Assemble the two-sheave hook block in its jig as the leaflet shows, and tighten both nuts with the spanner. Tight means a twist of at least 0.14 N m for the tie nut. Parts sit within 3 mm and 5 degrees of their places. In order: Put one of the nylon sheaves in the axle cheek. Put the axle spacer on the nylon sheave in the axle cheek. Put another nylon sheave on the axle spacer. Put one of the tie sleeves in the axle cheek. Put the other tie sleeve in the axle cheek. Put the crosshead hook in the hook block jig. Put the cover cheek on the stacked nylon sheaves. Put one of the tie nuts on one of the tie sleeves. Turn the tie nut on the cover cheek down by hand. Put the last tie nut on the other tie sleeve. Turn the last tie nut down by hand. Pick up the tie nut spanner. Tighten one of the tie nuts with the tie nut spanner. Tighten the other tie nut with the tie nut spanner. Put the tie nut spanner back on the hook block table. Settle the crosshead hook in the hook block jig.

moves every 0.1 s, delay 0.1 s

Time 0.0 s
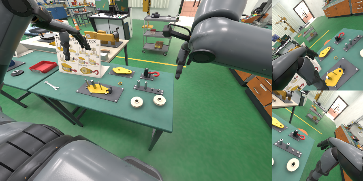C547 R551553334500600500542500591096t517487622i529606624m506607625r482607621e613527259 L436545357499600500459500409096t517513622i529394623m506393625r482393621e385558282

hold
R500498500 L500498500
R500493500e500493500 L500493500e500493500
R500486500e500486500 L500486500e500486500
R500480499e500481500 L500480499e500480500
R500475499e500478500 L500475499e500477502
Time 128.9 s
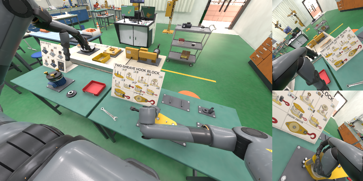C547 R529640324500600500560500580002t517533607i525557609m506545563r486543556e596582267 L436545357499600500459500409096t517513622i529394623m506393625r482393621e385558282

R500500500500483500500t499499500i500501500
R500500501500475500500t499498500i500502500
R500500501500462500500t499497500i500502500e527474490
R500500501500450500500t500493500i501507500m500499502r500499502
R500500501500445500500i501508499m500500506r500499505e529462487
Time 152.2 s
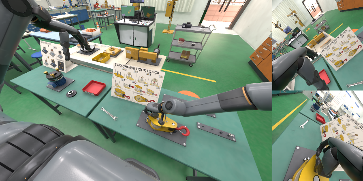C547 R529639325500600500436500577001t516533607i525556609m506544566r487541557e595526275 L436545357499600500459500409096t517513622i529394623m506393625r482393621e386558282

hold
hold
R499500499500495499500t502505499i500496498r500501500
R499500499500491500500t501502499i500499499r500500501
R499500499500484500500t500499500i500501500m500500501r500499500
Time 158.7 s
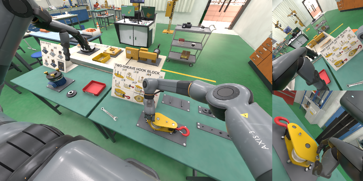C547 R527639324499600500498500400012t517526607i526566609m506543574r487540566e570553288 L436545357499600500459500409096t517513622i529394623m506393625r482393621e386558282

hold
hold
R500500500500501500500t500502500i500497500
R500500500500502500500t500505500i499495500
R500500500501502500500
R500500500501503500500i499495500
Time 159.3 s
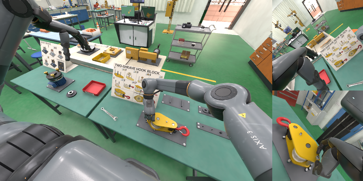C547 R527639324500600500497500400007t517529607i525562609m506543575r487540566e570553288 L436545357499600500459500409096t517513622i529394623m506393625r482393621e386558282

R500500500500504500500i499495500
R500500500499505500500t500501500i499495500
R500500500500510500500t500502500i500499500
R500500501500518500500t500503500
R499500501500534500500t500504500i500501499
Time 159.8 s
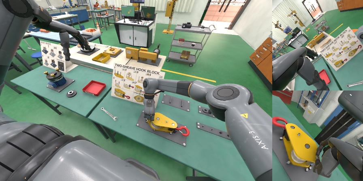C547 R527639324500600500484500401002t517532608i525558610m506543575r487540566e573554288 L436545357499600500459500409096t517513622i529394623m506393625r482393621e386558282

R499500501500548500500t500499500i500499499
R500500501500554500500t501501499i500496498m500500499
R500501501500556501500t501503498i499494498m500500497r500500497
R500500501501556501500t501506497i499493497
R501500501500557500500m500500497r500500497e541485474
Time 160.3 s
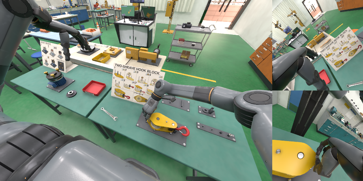C547 R527640325500600500413500451001t517533607i525557608m506543573r487540565e595553278 L436545357499600500459500409096t517513622i529394623m506393625r482393621e385558282

R502500500500557500500t502506498m500500497r500500497
R502501499500556500500m500500497r500500497
R501501498501556500500m500500497
R500501497500553501500m500500497r500500497
R501501497500542501500
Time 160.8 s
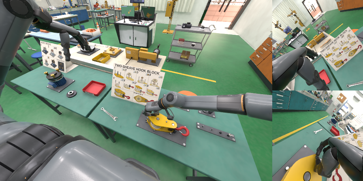C547 R528640326501600500414500551001t516533607i525557608m506543569r487540561e601535273 L436546357499600500459500409096t517513622i529394623m506393625r482393621e385559282

R501501497500528500500m500500497r500501497
R500501497500514499500
R500501498
Ri500495498m500501498r500501499
hold
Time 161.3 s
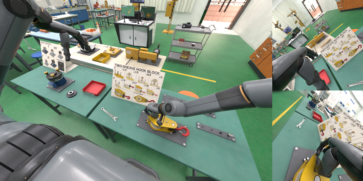C547 R528640325499600500437500578001t516533607i525557609m506544565r487541557e593525276 L436546357499600500459500409096t517513622i529394623m506393625r482393621e385559281

Rt502505498i500496498
R499502498500495499500t501502499i500499499m500499501
R498502498500490499500t500499500i500501500r500499501
R498501498500483500500t500498500
R497500499500475500500t500498500i500502500
